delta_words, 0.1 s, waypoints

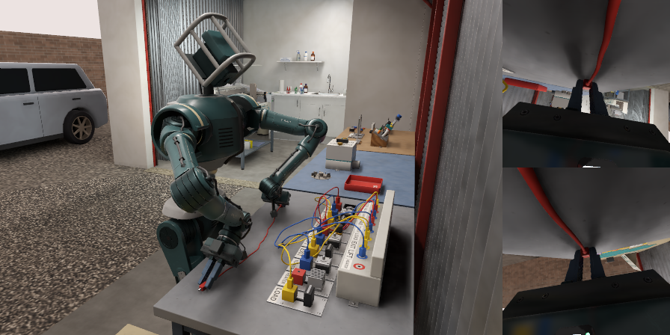R -124 586 869, -43 61 -67, 84 0 -54, 14. L 134 585 1456, 31 61 73, -92 1 38, 14. Base. Camera 603, 0 28 96, 100 -1 0

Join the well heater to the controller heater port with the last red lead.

R right 15 up 29 near 3 tipaway 0 close 14 L right 10 up 33 near 13 cw 1 close 14 B499500500
